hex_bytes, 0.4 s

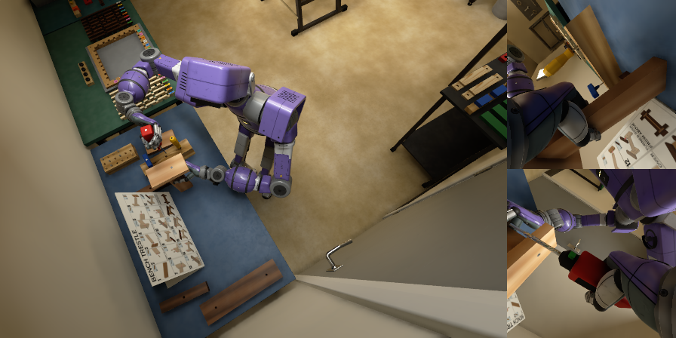R -456 908 457, 8 9 -99, 100 1 8, 1, tips 15 38 121, 21 58 124, 4 49 123, -12 54 120. L -449 1166 418, -86 0 -50, 50 -6 -86, 13, tips 13 -23 124, 21 -51 126, 4 -52 125, -10 -50 122. Base. Camera 2111, -6 93 36, 100 6 0

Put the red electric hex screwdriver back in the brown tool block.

BCA6916416B674785AFFF8047E780A800800800800800800800800800800800800800800800FF88118018098008008008008008007FB7E2805800800800
